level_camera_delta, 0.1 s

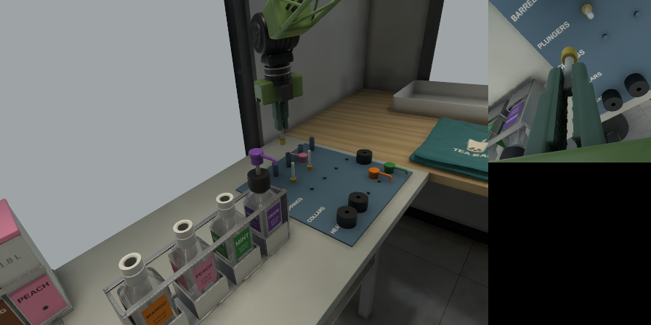R 61 311 705, 0 100 0, 93 0 37, 8. Base. Camera 500, -6 49 87, 99 13 0

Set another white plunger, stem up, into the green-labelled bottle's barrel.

R468478453499495501497 B500500500
